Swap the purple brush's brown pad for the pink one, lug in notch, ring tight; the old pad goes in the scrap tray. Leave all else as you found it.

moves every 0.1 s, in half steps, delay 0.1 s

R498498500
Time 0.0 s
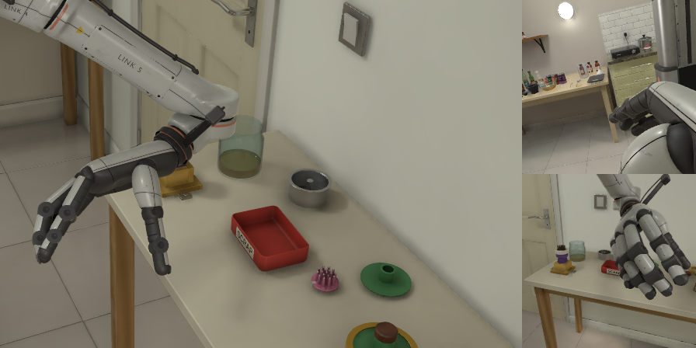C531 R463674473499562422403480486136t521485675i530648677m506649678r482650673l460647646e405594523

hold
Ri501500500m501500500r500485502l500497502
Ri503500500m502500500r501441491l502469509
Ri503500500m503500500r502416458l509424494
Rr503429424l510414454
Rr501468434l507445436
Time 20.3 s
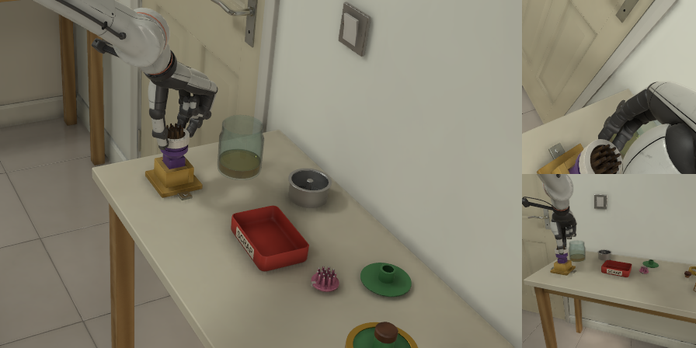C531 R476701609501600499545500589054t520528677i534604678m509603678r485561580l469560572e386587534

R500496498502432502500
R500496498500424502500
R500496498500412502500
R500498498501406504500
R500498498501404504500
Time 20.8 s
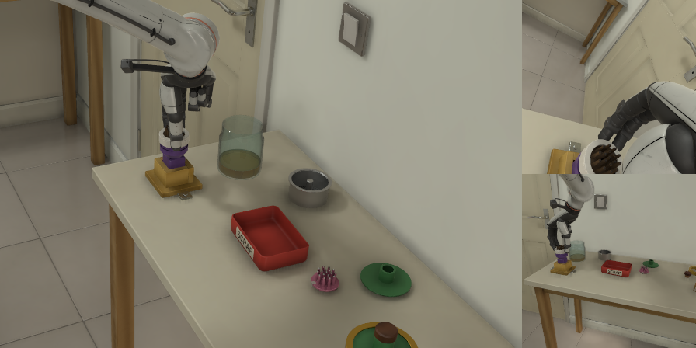C531 R476701609502600500471501596054t520528677i534604678m509603678r485561580l469560572e403596540

R500498498501406504500t501511498i499494499m500495499
R500498498499420504500t500504500i500498500m500498500
R500498498499438504500t500499500i500501500m500501500
R498498498498460502500t500499500i500501500m500501500
R498498500496480503500t500499500i500502500m500502500
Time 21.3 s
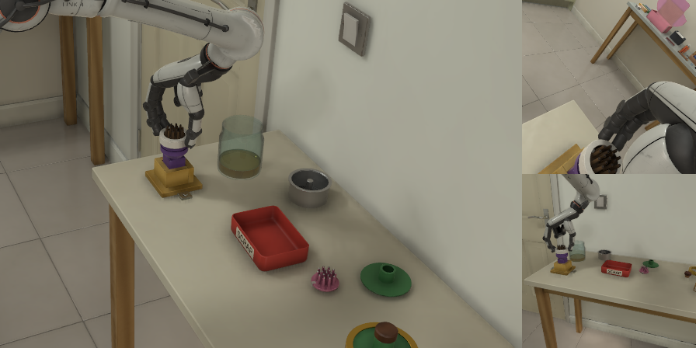C531 R476701609501600501418500557057t521526677i534605678m509605678r485561580l469560572e416610549

R498498498496492503500t500498500i500502500m500503500
R500500498t500495500i500505500m500505500r500499502l500499502
Rt500497500i500504500m500503500r500498506
Rt501498500i500502500r500498505l501497507
Rt501500500r500498509l501499504
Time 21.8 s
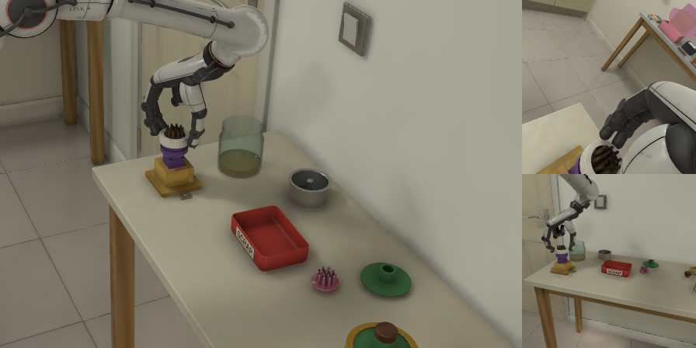C531 R476701609500600500416500554065t521523677i534610678m509609678r485559584l469558575e417612550

Rl501498507
R498498498i499500500r500499507l501499506
Rt500501500r500500503
Rr500500502
Rr500500501l501500501
hold
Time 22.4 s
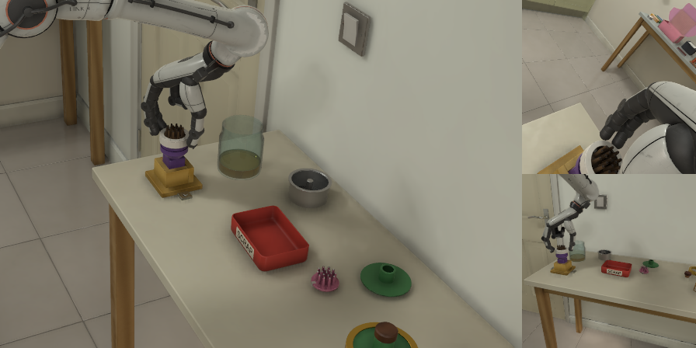C531 R476701609500600500416500554065t521523677i533610678m509609678r486557594l470556584e417612550

hold
R498498500500520500500
R498498500500546500500
R497496496502572500500
R497496496502588498500
R500496498502596498500
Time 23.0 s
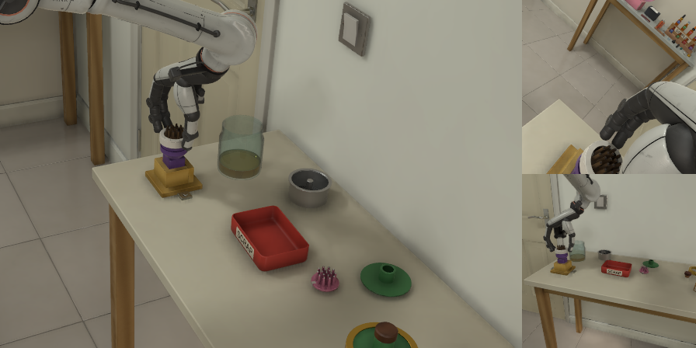C531 R476701609499600499451501587065t521523677i533610678m509609678r486557594l470556584e409601543

R500496500502598498500
R498498498502594498500
R496498499502588498500
R498496498501576496500
R498496498501564496500
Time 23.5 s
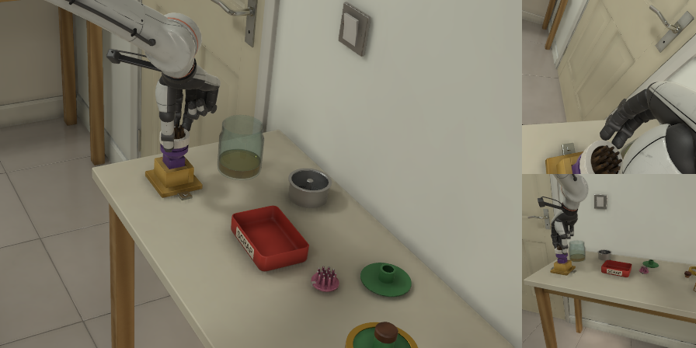C531 R476701609499600500532501595065t521524677i533610678m509609678r486557594l470556584e390588535

R498498498500554498500
R498498498500548498500
R498498498500542498500
R498498498498536498500
R498498498498532498500
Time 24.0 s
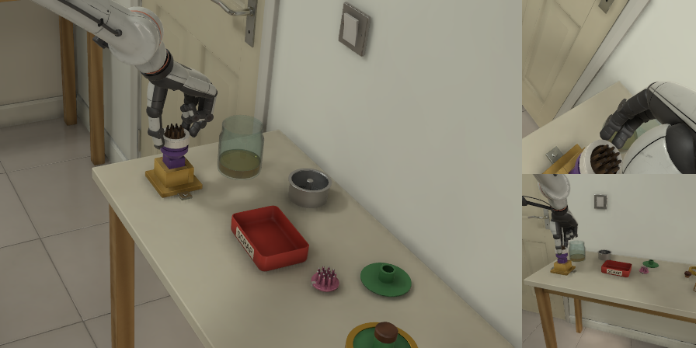C531 R476701609499600500569501572065t521523677i533610678m509609678r486557594l470556584e381585534

R498498500499530496500
R498498498500528498500
R498498500498528500500
R500498500498528498500
R500498500500530498500
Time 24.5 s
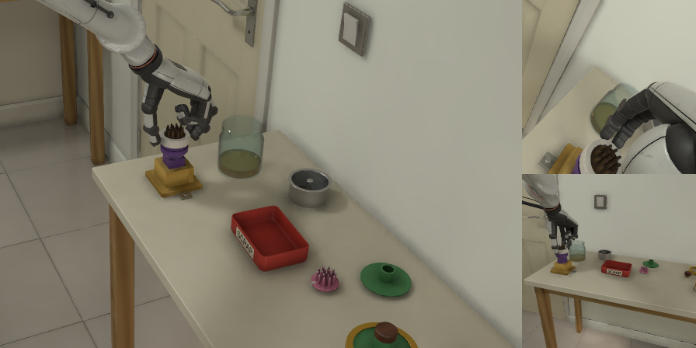C531 R476701609499600500586500550065t521524677i533610678m509609678r486557594l470556584e378585534

R500498498500534498500
R498498498498538498500
R498498498498544500500
R500498498498552500500
R500498498498562498500
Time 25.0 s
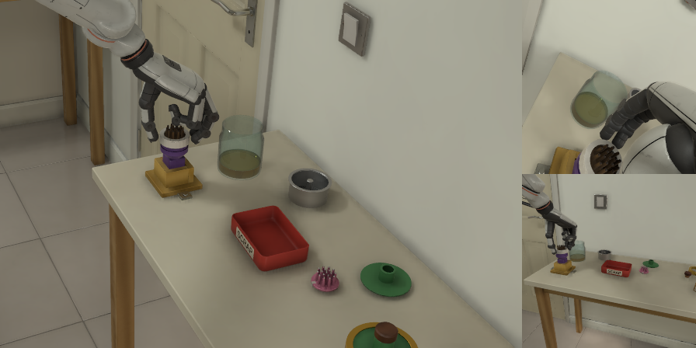C531 R476701609499600501599501513065t521524677i533610678m509609678r486557594l470556584e378585538

R500500500498578498500
R498500500498590500500
R498500500498596500500
R496500501496596503500
R496502501496598503500
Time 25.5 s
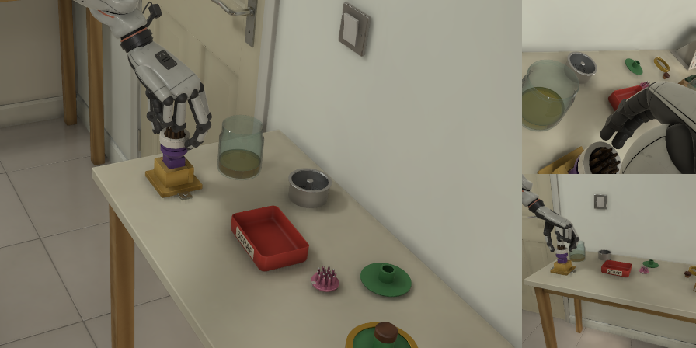C531 R476700609501600501577500436065t521523677i533610678m509609678r486557594l470556584e386593554

R496504501498598502500
R496504499499598504500
R498502498499598504500
R496502499501598504500
R496502499501600504500t500502500i500498500m500498500
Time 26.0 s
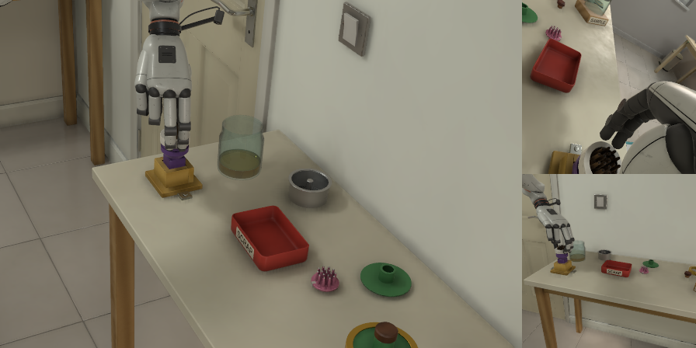C531 R476700609502600500495500400065t521524677i533610678m509609678r486557594l470556584e403612569

R498504500503590504500t500506500i500494500m500494500
R498504500503570504500
R498502498503544504500t500505500i500494500m500494500
R498500498503524504500t500501500i500499500m500499500
R498500498502506502500t501506499i500497499m500498499r500500499
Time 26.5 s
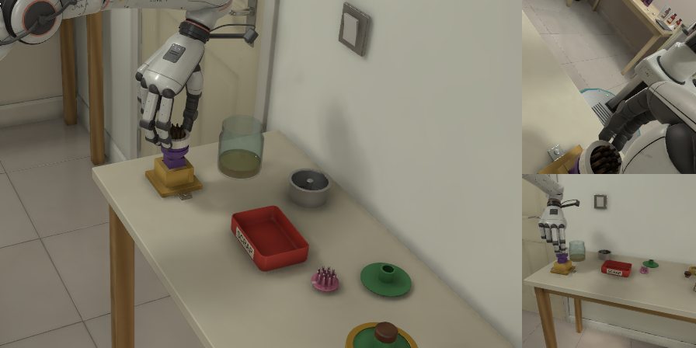C531 R476701609501600500441500419056t520527677i534604679m509604678r486557594l470556584e414625571

R498500498500492502500t502512498i500495499m500496498r500500496l500500497
R498498498500472502500t502517497i499492499m500493498l501500496
R498498498500452500500i499492499r500500496l501501496
R498498498500428498500t501516497i499491498m500492498r500500496l501501496
R498498498500408500500r500501496
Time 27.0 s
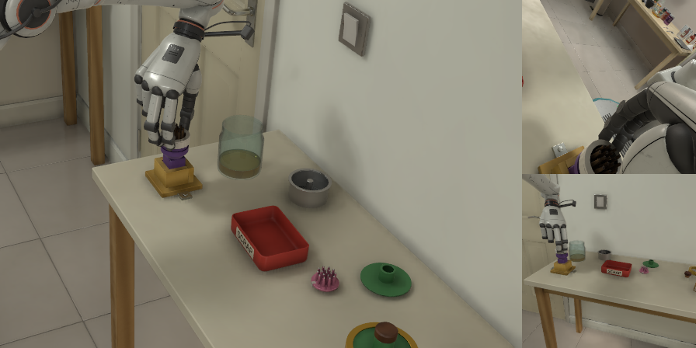C531 R476701609500600500472500404053t522529677i534604678m509603678r486557588l470557579e408618571

R498498498500398500500r500501496l500501497
R499498496502398498500r500501496l500501497
R499498496502400498500
R500496498500402498500i499492499r500501496l500501497
R500496498500402498500
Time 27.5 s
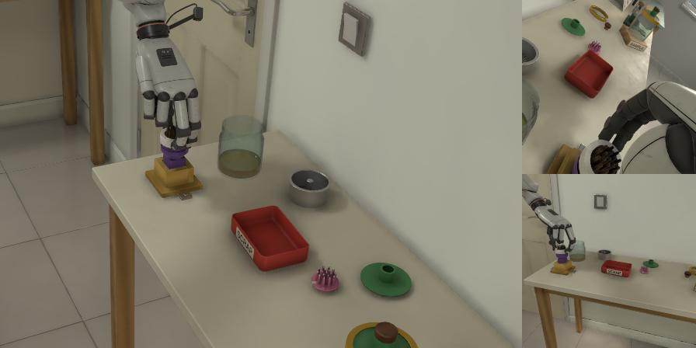C531 R476701609499600500562501421053t522528677i534603678m509602678r486558583l469558575e390597559

R498498498502404498500
R497498496502404498500r499502498l500501498
R497498496502404498500
R499498496502412500500
R499498496504426499500
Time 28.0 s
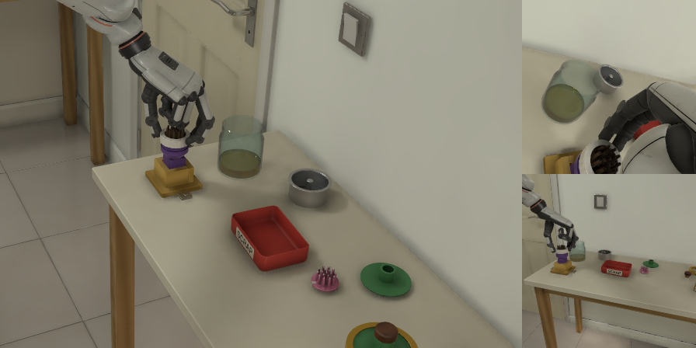C531 R476701609499600499600501505053t522528677i534604678m509603678r485560580l469560572e379586541

R498498498504436499500
R498498498502448500500
R500498498502458500500
R499498496502462502500
R499498496502466502500
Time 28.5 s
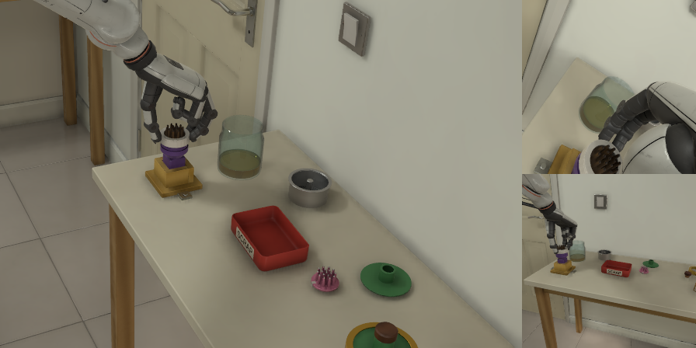C531 R476701609500600499589500545053t522529677i534604678m509603678r485560580l469560572e378585535

R498498498502470500500
R498498498502472500500
R500498498502472502500
R500498498502472502500
R498498498502468502500
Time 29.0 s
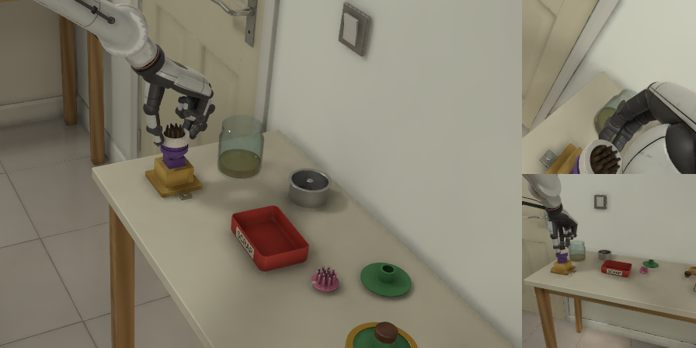C531 R476701609501600500574500568053t522529677i534604678m509603678r485560580l469560572e380585534

R498498498500466502500
R498498498500462502500
R498498500502454502500
R500496498502448502500
R500496498502438502500
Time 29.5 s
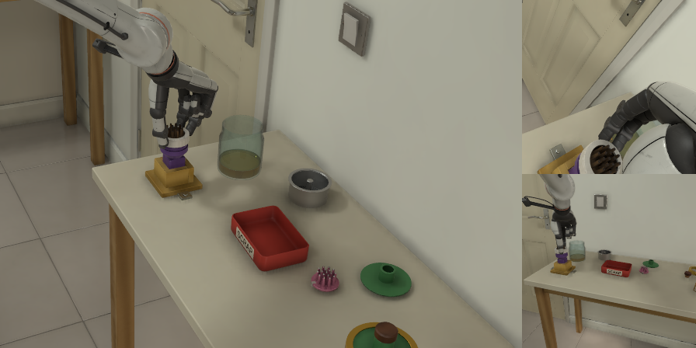C531 R476701609501600500542500591053t522529677i534604678m509603678r485560580l469560572e386587534

R500498498502428502500
R500498498500420502500
R500498498500410502500
R500498498500406502500
R498498498500406502500
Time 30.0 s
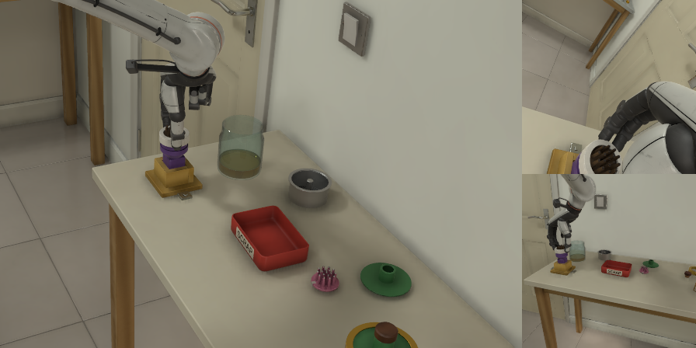C531 R476700609502600500466500594053t522529677i534604678m509603678r485560580l469560572e404597540

R498498498499408504500t500510498i499495499m500496499
R498498498499424504500t500502500i500499500m500499500
R498500498498444502500t500499500i500501500m500501500
R498500498496468503500t500499500i500502500m500502500
R498500498496484503500t500499500i500502500m500502500
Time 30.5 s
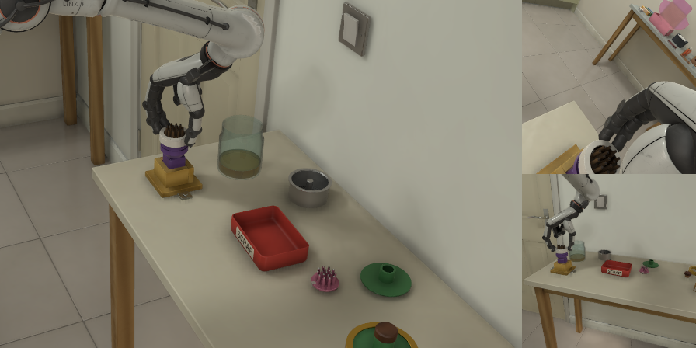C531 R476700609501600501417500556057t522526677i534605678m509604678r485560580l469560572e416610549

Rt500498500i500503500m500503500
Rt500496500i500504500m500504500
hold
Rt500498500r500499502l500499502
R500498498500508500500m500501500r501496505l501496504
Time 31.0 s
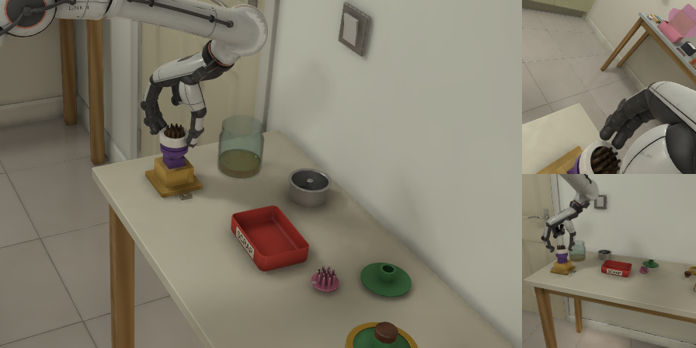C531 R476700609500600500416500554065t522523677i534610678m509609678r485560580l468559572e417612550

R500498498500528500500t500501500r501498508l500498506
R500496498500552500500l501497506
R498496498500574500500r500500504l501499508
R498496498500590500500r499500503
R497498496502598498500r499500503l501501504
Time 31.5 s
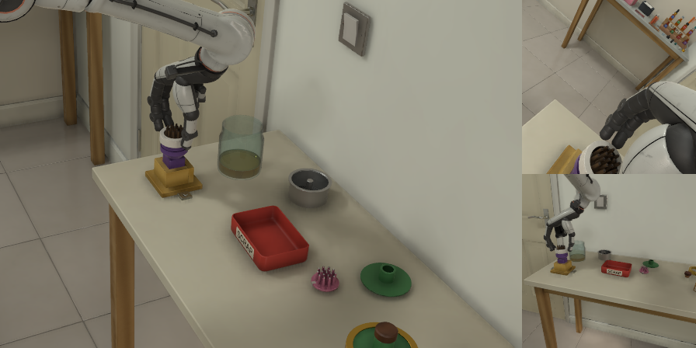C531 R476701609499600499456501590065t522524677i534610678m509609678r486557589l469555583e408600542

R497498496501598496500r500500503l501500502
R498496498501592496500r500500503
R498496498502584498500r500500503
R498498498502572498500r500500502
R498498498499560496500
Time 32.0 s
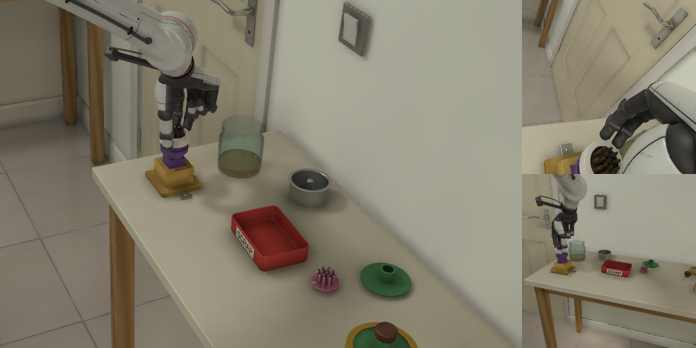C531 R476701609498600500535501594065t522524677i534610678m509609678r486557593l470555585e389588535

R498496498499552496500
R498496498499544496500
R498498498498540498500
R498498500498536498500
R498498498500532498500
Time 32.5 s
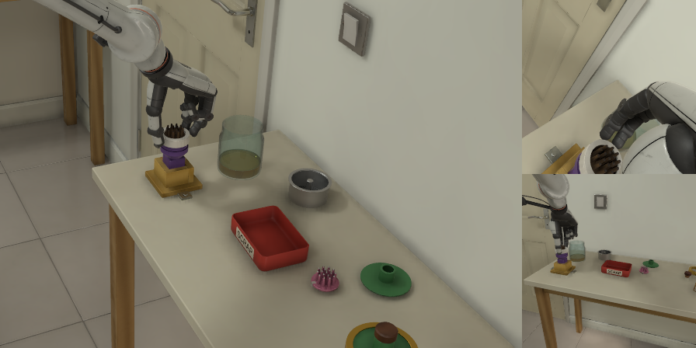C531 R476701609499600500571501571065t522524677i534610678m509609678r486557594l470555585e381585534

R498498498500530498500
R498498498498530498500
R498498500498528498500
R500498500500528498500
R500498498498532498500
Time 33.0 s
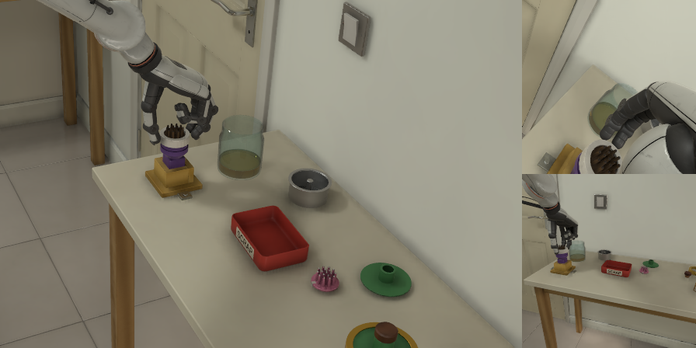C531 R476700609499600500588500548065t522524677i534610678m509609678r486557594l470555585e378584534

R498498498498536498500
R498498498498542498500
R500498498498550500500
R502498500500556500500
R500500500498570498500
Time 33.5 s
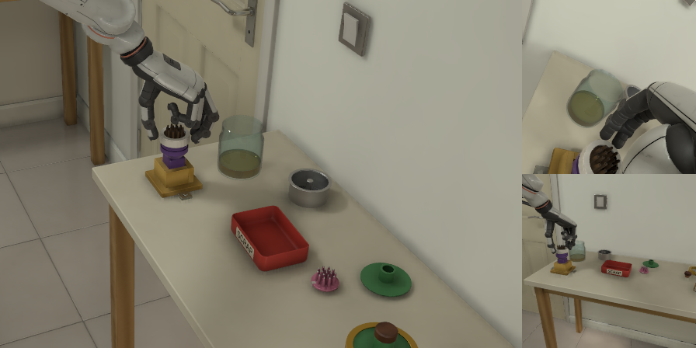C531 R476700609499600501600501507065t522524677i534610678m509609678r486557594l470555585e378585539

R498500498498584498500
R498500500498594500500
R498500500496596503500
R496502501496598503500
R496502499496596503500
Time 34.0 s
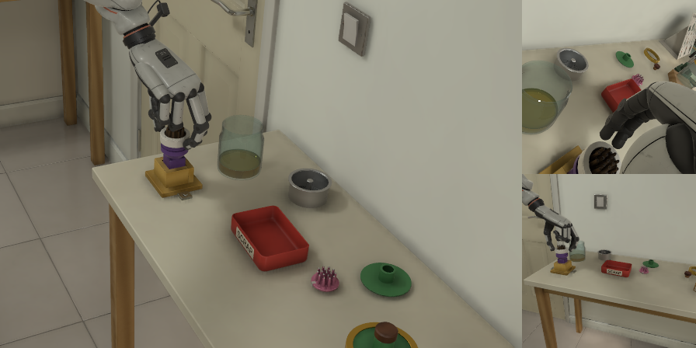C531 R476700609501600501570500429065t522524677i534610678m509609678r486557594l470555585e388595556

R496502499498596502500
R496502499498598502500
R496502501499598504500
R498504500501598504500
R498504498501592504500t500504500i500496500m500496500
